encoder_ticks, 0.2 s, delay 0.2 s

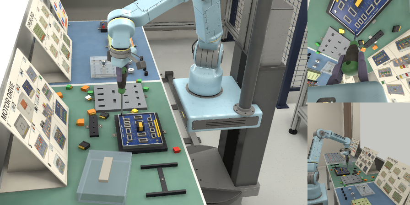R joints -66 26 -43 96 -5 76 33, 462 278 193, 3 -2 -100, 59 81 0, 31. Torso joints 420. Base. Camera 562 1447 852, -16 -83 -54, -99 16 4
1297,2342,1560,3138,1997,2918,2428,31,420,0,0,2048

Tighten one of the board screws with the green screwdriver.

1297,2340,1559,3132,1991,2931,2431,0,420,0,0,2048
